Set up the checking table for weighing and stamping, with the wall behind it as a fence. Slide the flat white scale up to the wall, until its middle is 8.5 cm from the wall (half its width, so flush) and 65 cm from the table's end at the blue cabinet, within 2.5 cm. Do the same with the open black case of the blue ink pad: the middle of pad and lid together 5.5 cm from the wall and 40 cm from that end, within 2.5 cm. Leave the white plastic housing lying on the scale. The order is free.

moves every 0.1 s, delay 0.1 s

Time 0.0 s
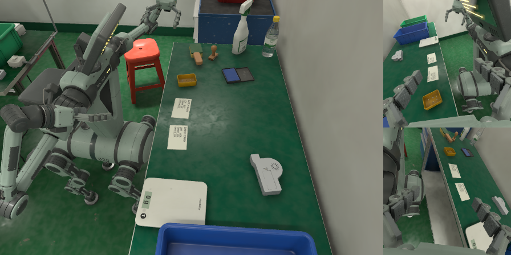C549 R425653397554556563584473453116e358693338 L468635514482539410402497519116e441679603

hold
R500497500 L500497500
R500490500e500490500 L500490500e500490500
R500482500e500482500 L500482500e501483500
R500477500e501478499 L500477500e498476501
R500477500e501477499 L500477500e497474502
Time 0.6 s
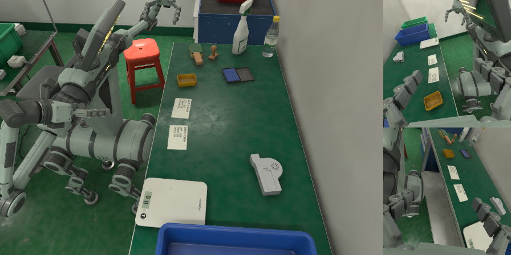C549 R425647397554556563584473453116e358689337 L468629514482539410402497519116e441674603

R500479500e500479500 L500479500e499478500
R500486500e497486503 L500486500e504489497
L500494500e503497498
Le502501499
hold
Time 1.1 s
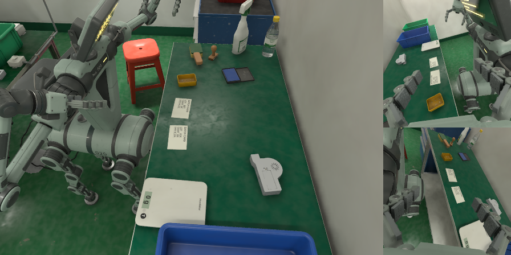C549 R425640397553556563584473453116e358680338 L468622514482539410402497519116e441666603

hold
hold
L512504493503495502475
L525509487505490504500e494480504
L533513484507487505500e514493495
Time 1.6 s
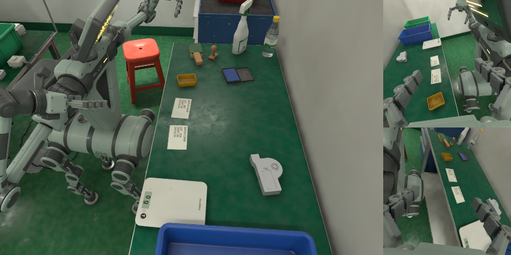C549 R425639397554556563584473453116e358680338 L473623511487542410401494512116e440661604

L537515482509485505500e528503489
L538516482509483505500e530502486
L536518485509483505500e522499489
L534521489509483504500e516497491
L532523492509483504500
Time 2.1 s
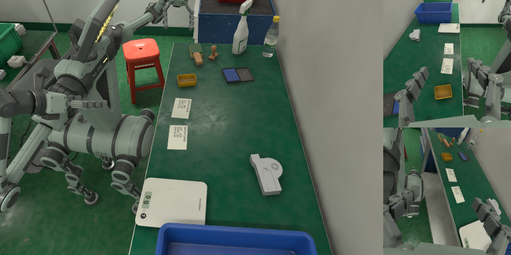C549 R425639397554556563584473453116e358680338 L491632503505555417402485484091e452662598

L529526495509483504500
L527528498509482504500
L525531502509482504500
L522533505509483503500
L520535508509483503500
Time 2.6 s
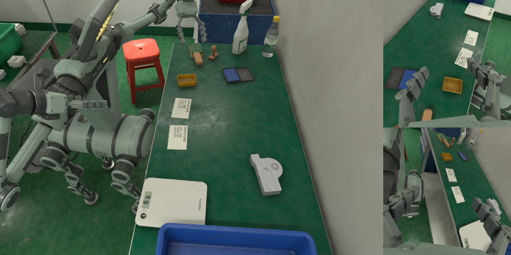C549 R425639397554556563584473453116e358680338 L507649502526571435416483448091e456661596

L519537510509483503500
L518538511509483502500
L518540512509482502500
L518541513508482502500
L518541513508483502500
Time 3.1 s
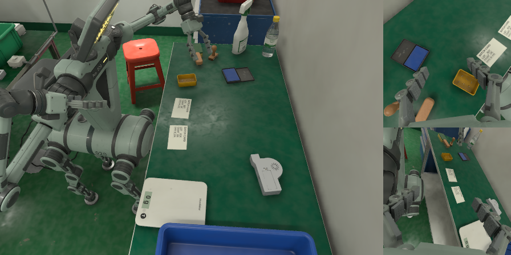C549 R425639397554556563584473453116e358680338 L517669507539581456436490424091e455663597

L519541512508483501500
L519541509507483501500
L517535506506485501500
L513527503505488501500
L507515502
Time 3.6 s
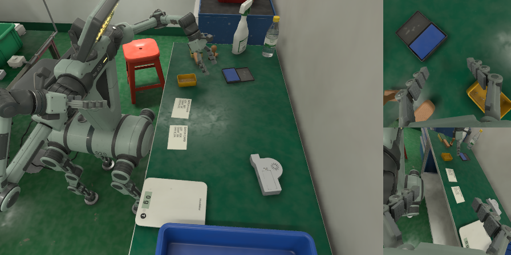C549 R425639397554556563584473453116e358680338 L526690512547586480462499408091e458668594

L502505501501498500500
hold
hold
hold
Le498488504
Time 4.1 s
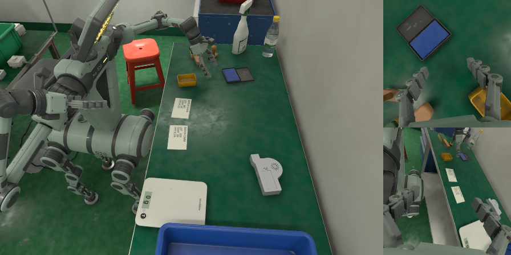C549 R425639397554556563584473453116e358680338 L528692513547587483465500406091e459669592

Le497482505
Le497482504
Le496482505
Le497483503
Le497485503
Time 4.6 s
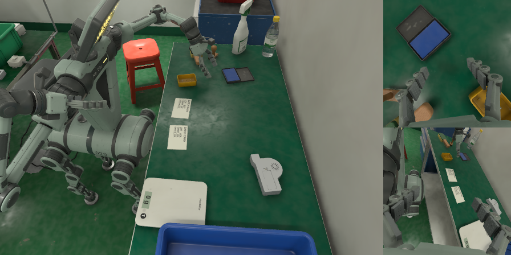C549 R425639397554556563584473453116e358680338 L528692513547587483465501406091e458660595

Le497485503
Re499500500 Le496485503
Le496485503
Le498487500
Le497487502
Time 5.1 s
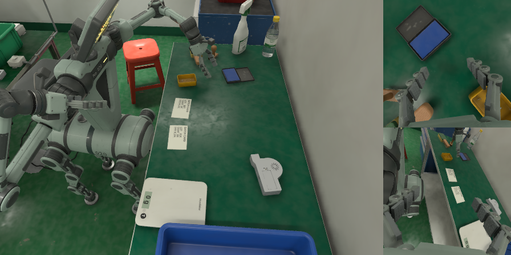C549 R425639397554556563584473453116e358680338 L528692513547586483465500406091e456652596

Le498487500
hold
Le498494501
hold
hold
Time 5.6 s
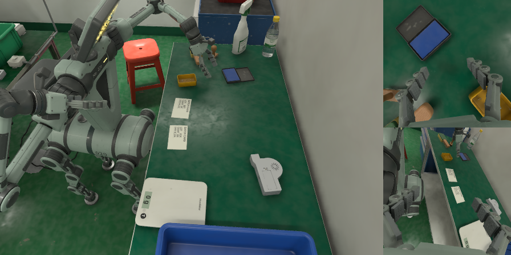C549 R425639397554556563584473453116e358680338 L528692513547586483465500406091e455647596

R500500500
hold
L500505500
L501514500
L503518499
L507516498
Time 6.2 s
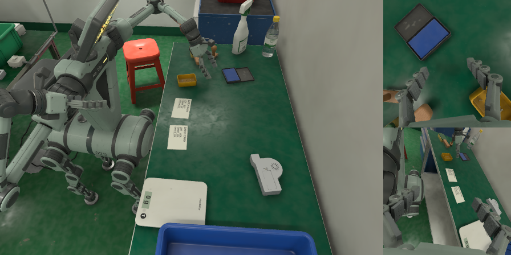C549 R425639397554556563584473453116e358680338 L528695513547587483465500406091e455648596

L511509497
L515504497500501500500
L521501498
L528500499
L535500499500501499500
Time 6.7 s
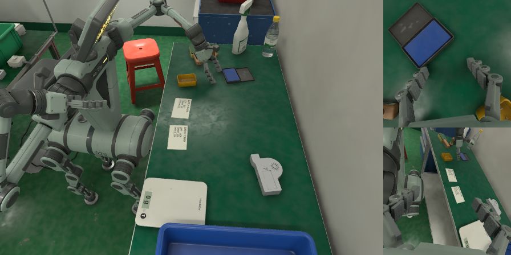C549 R425639397554556563584473453116e358680338 L535700511547587482465500406091e460649593

L542500498
L547499497499499499500
L549499497499497499500e525495476
L549500495500494499500
L547499492500490498500
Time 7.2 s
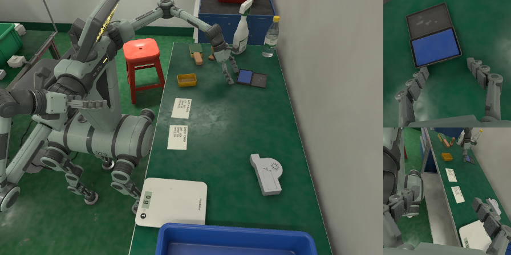C549 R425639397554556563584473453116e358680338 L558700510547586482466499406091e471648583

L540499489500486498500
L531499488500484499500
L523499486500483499500
L517500485501482498500
L514500485501482499500
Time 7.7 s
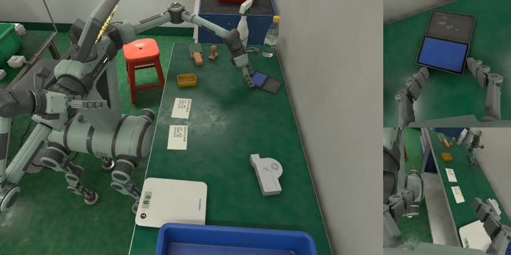C549 R425639397554556563584473453116e358680338 L578699504551586495490500400091e485646566

L513499484500483499500
L512500483500483499500
L510500481500483499500
L510500476500484499500
L510500468500485499500
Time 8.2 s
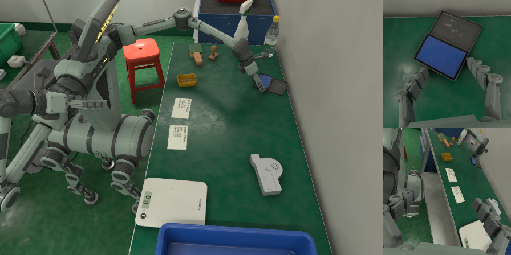C549 R425639397554556563584473453116e358680338 L585699495550586512523500403091e493645547

L512500461500490498500
L516500458501498497500
L518500463501503497500
L519499467501507495500
L522501475500510495500
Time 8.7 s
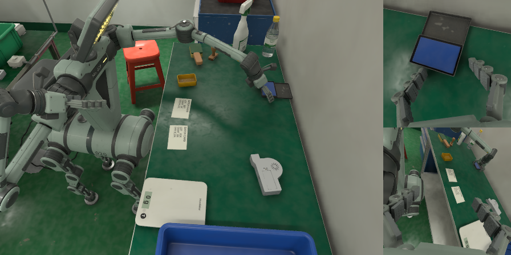C549 R424639398554556563584473453116e358680338 L588699476547585523542501409098e497647519

L523504481500511495500
L523505488500511495500
hold
L518508497
hold
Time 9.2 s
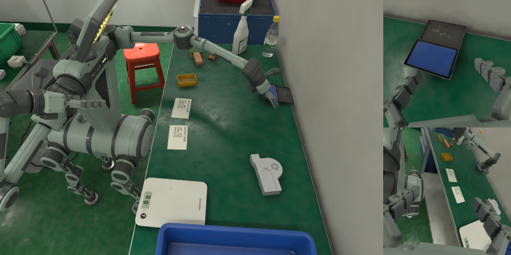C549 R424639397554556563584473453116e358680338 L590697468551583525541502409116e496647508

hold
hold
hold
hold
hold
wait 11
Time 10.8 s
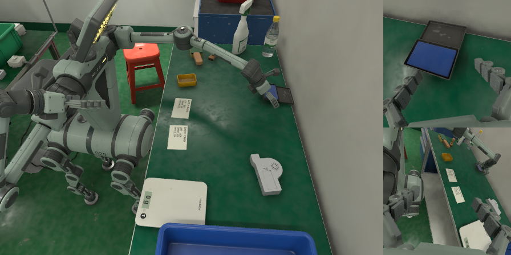C549 R424639397554556563584473453116e358680338 L590697467551582525541502409116e496647507

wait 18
L512509502
L506509501
L502508501
L499505500
L498503498e501495519
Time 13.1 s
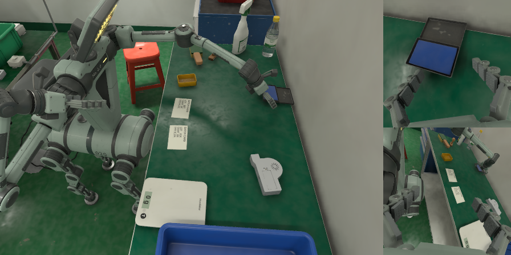C549 R424639398554556563584473453116e358680338 L588699467552582523539501408105e496647513

L498503498
L499501500
L500501501
hold
hold
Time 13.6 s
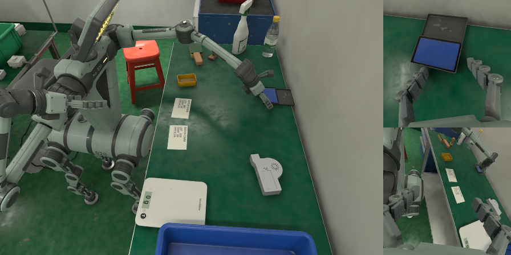C549 R425639397554556563584473453116e358680338 L586699467553582520534500406091e497645518

L497500511499507503500
L492500523498512506500
L489500534498515504500
L489500538499517502500
L492500544500517501500
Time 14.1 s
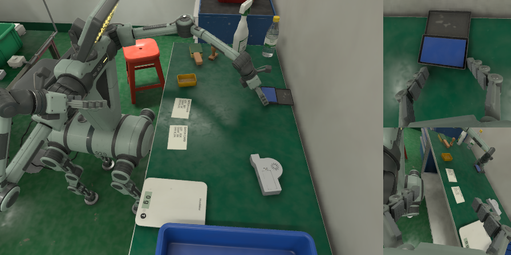C549 R425639397553556563584473453116e358680338 L583699475552585510520500402091e496644533

L496500548500517501500
L500501549500517501500
L505501549500517501500
L509501548500517500500
L513501546500517500500
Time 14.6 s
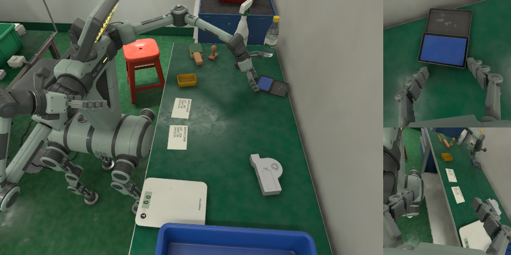C549 R425639397553556563584473453116e358680338 L581699500551586493488500401091e487647562

L515500539501517500500
L517499530501516499500
L518500520500513499500
L517501510500510499500
L513501502500504498507
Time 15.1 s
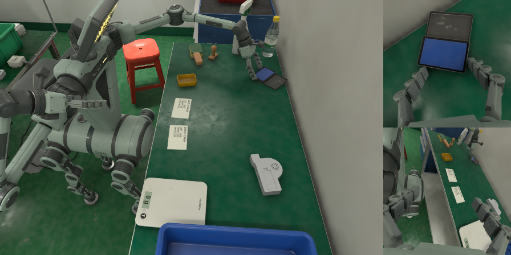C549 R425639398554556563584473453116e358680338 L587699520545586476454499411094e483652569

L509500498
hold
hold
hold
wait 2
L510500503500502499500
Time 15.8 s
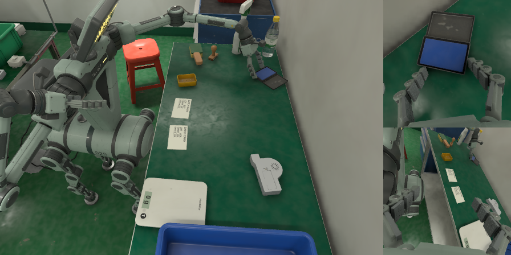C549 R425639397554556563584473453116e358680338 L588699520544586474450499413094e483652569

L513500507500507499500
L517501498500510498500
L519501483499512497500
L514501475499511498500
L506500485
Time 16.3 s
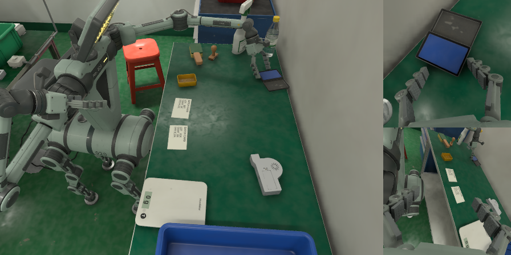C549 R425639397554556563584473453116e358680338 L595699518540584464434499425091e487653562

hold
hold
L503500486500503499500
L507500473499506499500
L508501471498507498500
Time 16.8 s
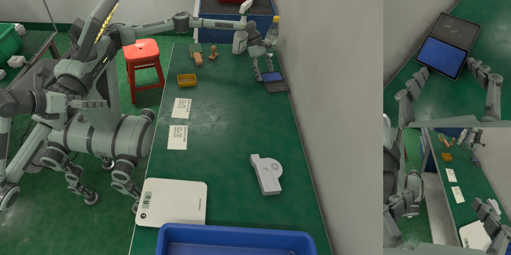C549 R425639397554556563584473453116e358680338 L597699510539584461429500429091e491654554

L508501478497508497500
L508500484497507497500
L507500488497505497500
L505499491497504497500
L504500494497503498500
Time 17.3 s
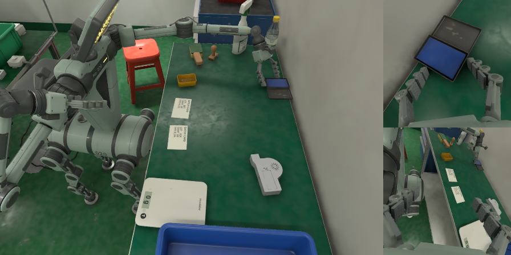C549 R425639397554556563584473453116e358680338 L601699502538580453422500437091e494656546

hold
L501500499
L501500501500500499500
hold
hold
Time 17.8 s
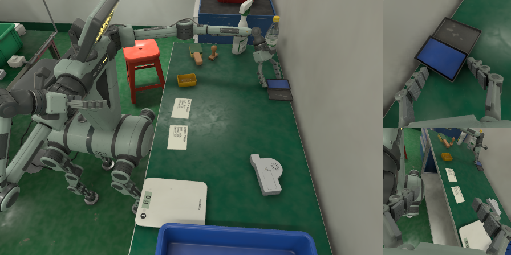C549 R425639397554556563584473453116e358680338 L602699500538578450421500439092e494656544

R509509498505500498500 L495493504500500500514
R519520496511500496500 L490484509500500500524
R526527494516500496500 L483476512
R532531493518501496500 L476473512
R537533492518503496500e482531528 L469474508500501501500
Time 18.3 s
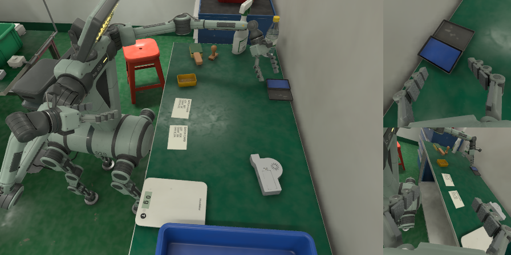C549 R434648395556541572583478448116e353691345 L596692504539578450421500439099e491655554

R540533491518504498500e484523523 L466476503500502501500
R543532489518505500500e493515515 L470479501500503500500
R546530489518506501500e499509507 L477484501
R549528490516508503500 L487491501
R550525490514509506500
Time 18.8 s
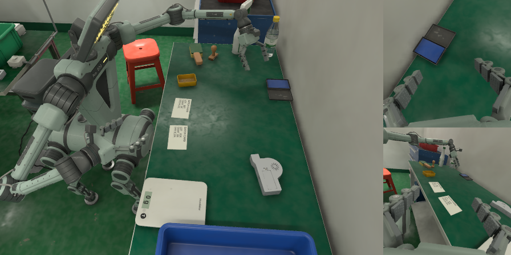C549 R457665391562514578578498438116e348702354 L581681506538578450419501441116e482651571

R552522489513510508500
R553519489512511509500
R554515490509512511500e522475474
R554512491508513512500e525463470
R553509492506514513500
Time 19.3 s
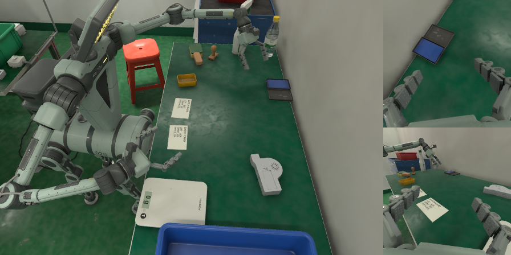C549 R489677385574510566562527426116e361691341 L581680506537578450419501441116e482650571

R549507492505514513500
R534504494503510509500
R518502496501506505500
R511501498500505504500
R511501498500504504500
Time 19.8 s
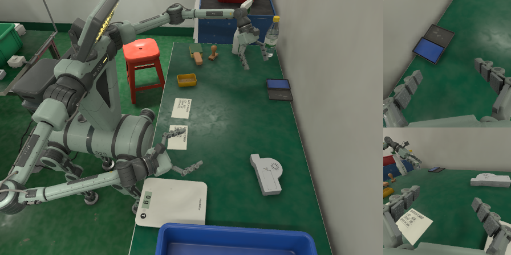C549 R504679383581518555546539420116e371673332 L581680506537578450419501441116e482650571

R511501500500503503500 L500500500
R511501499500503503500
R510501497500504503500
R510500496500504503500
R512502498501504504500
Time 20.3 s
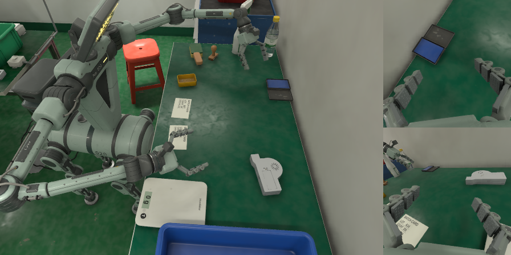C549 R510680382584523550538542417116e376662330 L581680506537578450419500441116e482650571

R518502498501506506500
R522502498500508508500
R524501497499509509500
R528501496499511510500
R533502495499514511500
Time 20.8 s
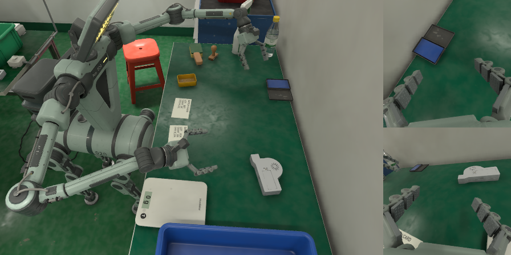C549 R523681381585537537518546413116e392673331 L581680506537578450419501441116e482650571

R534502495499516512500
R533501495498516512500
R531502495497516512500
R529503496497516512500
R527503497497516511500
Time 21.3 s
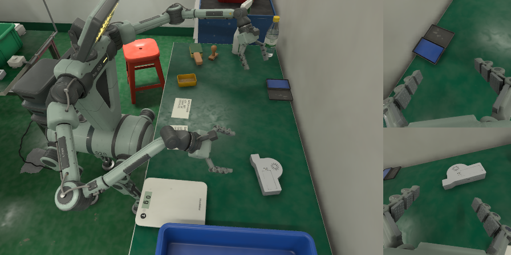C549 R539682378582555513485543411116e415680337 L581680506537578450419501441116e482650571

R526503497496517510500
R524504498496517510500e544491523
R523504498496516510500e542486524
R522504498495516509500e540487527
R521505498495517509500e539485530
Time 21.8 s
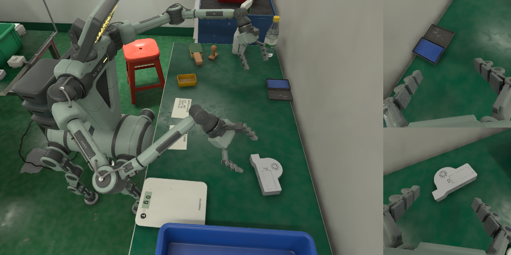C549 R553683377570570484451531419116e440677349 L581680506537578450419501441116e482650571

R520507499495517509500e535482530
R520507498495516508500
R518507498495517508500
R517508499494517507500e528475535
R516510500494516507500e526470537
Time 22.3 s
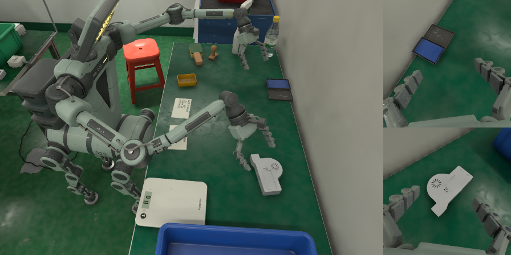C549 R564687376548577457423513437116e459667367 L581680506537578450419501441116e482650571

R515509498495516506500e523475542
R512509498495514504500e521483543
R509508499496510503500
R505506500498505502500
hold
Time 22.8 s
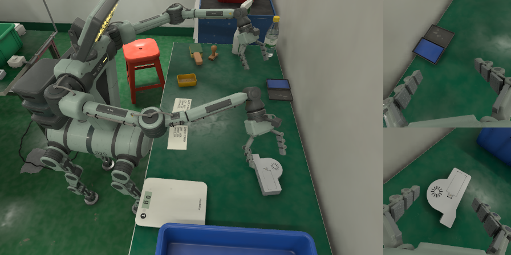C549 R571690375527575440409500459116e471655389 L581680506537578450419500441116e482650571

hold
hold
R500501500
hold
R501505497
R503513494
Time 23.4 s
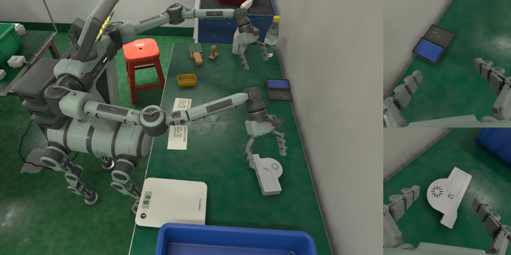C549 R571691375527575440409500458116e472655391 L581680506537578450419500441116e482650571

R504519493500501500500
R503520495
R501514498
R500507500
R500502500
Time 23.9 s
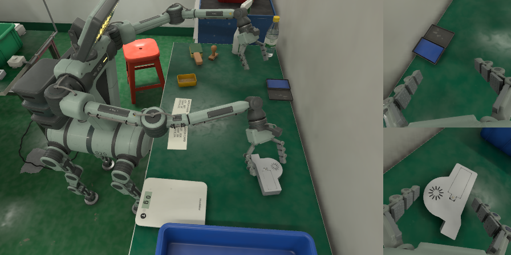C549 R572699372527575440409500459116e472659392 L581680506537578450419500441116e482650571

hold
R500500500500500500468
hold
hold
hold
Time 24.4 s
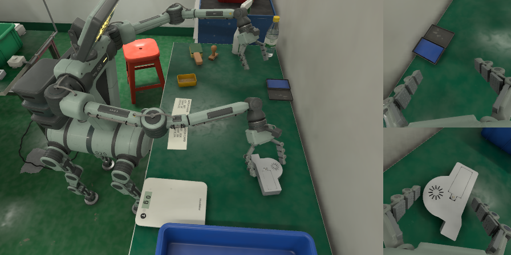C549 R572699372527575440409500459110e472659392 L581680506537578450419500441116e482650571

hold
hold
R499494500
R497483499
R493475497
